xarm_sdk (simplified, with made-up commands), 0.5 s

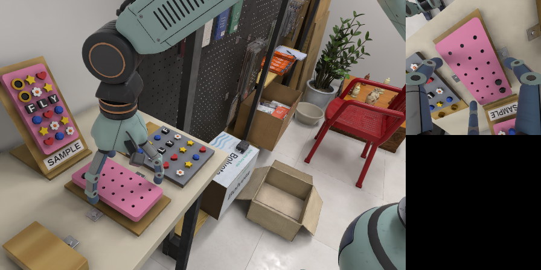R 430 354 44, -1 0 -100, 68 73 -1, 125, tips 0 -70 147, 61 35 147, -62 36 147. Base. Camera 71 549 464, 52 -60 -60, -67 -73 15
arm.set_servo_cartesian([429.8, 354.1, 43.9, -179.7, -0.4, 137.1])
arm.set_gripper_position(750)
arm.move_thumb(0.0, -70.3, 147.1)
arm.move_index(61.1, 35.3, 147.2)
arm.move_middle(-61.5, 35.8, 147.4)
base.move(0.0, 0.0, 0.0)

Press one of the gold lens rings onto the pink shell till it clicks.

arm.set_servo_cartesian([456.8, 332.8, 67.2, -180.0, -0.4, 144.7])
arm.set_gripper_position(555)
arm.move_thumb(0.0, -58.5, 146.4)
arm.move_index(42.8, 25.0, 146.4)
arm.move_middle(-44.4, 25.4, 146.8)
base.move(-0.2, -0.2, 0.0)
